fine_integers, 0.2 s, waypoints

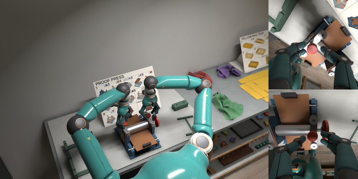R 428 -175 182, 1 -1 -100, -9 -100 1, 40, tips 0 -29 145, 12 28 147, -12 28 146. L 451 -21 181, 0 0 -100, 54 -84 0, 40, tips 0 29 146, 12 -28 146, -12 -28 146. Base. Camera -372 443 1177, 65 -42 -63, -54 -84 0
42828,-17488,18175,31310,-1395,199,3973,0,-2875,14520,1152,2806,14658,-1152,2810,14641,45135,-2145,18132,30112,8863,44,3969,0,2874,14563,1151,-2803,14623,-1152,-2806,14625,0,0,0

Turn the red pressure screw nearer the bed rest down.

42714,-17464,18213,30699,6499,156,3967,0,-2832,14454,1152,2807,14665,-1152,2881,14682,45158,-2057,18180,26915,16248,77,4013,0,2868,14569,1152,-2814,14617,-1152,-2804,14620,1,1,1
